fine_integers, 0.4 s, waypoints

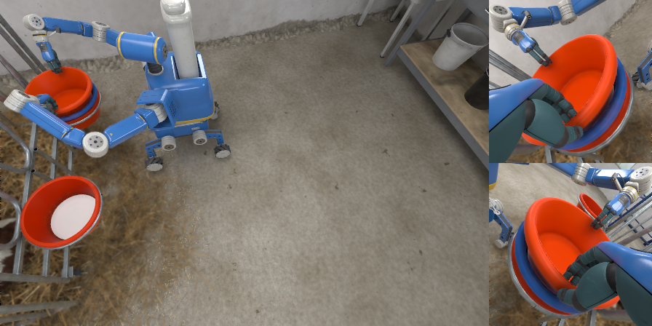R 569 -179 626, 0 0 -100, -1 100 0, 14, tips 16 36 123, 22 65 125, 5 65 124. L 567 128 627, 0 0 -100, -1 100 0, 14, tips 15 -36 124, 20 -65 124, 4 -66 125. Base. Camera -103 1106 1640, -16 -43 -89, -97 24 5
56937,-17858,62628,-142,31388,-55,1413,1616,3601,12339,2188,6490,12490,466,6538,12409,56747,12790,62679,-172,31390,-68,1406,1466,-3639,12362,2008,-6509,12450,433,-6581,12471,0,0,0

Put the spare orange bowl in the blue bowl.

56916,-17865,59947,-142,31398,-53,0,1862,6086,11203,1988,4591,11790,477,5800,12137,56679,12795,60012,-170,31385,-55,0,1693,-6237,11166,1990,-4904,11894,413,-5645,12113,0,4,-3
